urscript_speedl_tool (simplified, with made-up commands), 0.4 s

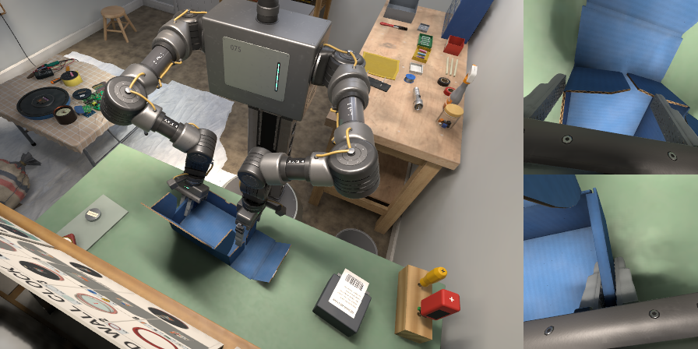R -220 890 515, -28 87 -41, -86 -4 51, 12. L 1 852 429, -9 98 -17, -48 -19 -86, 106. Base. Camera 922, 4 79 61, 100 -5 0

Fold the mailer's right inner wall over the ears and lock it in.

right: speedl(in_tool([-0.013, 0.004, 0.024, 0.00, 0.00, 0.00]), a=5)
right: rq_move(235)
left: speedl(in_tool([0.000, 0.000, 0.000, 0.00, 0.00, 0.00]), a=5)
left: rq_move(8)
set_base([0.000, 0.000, 0.000])
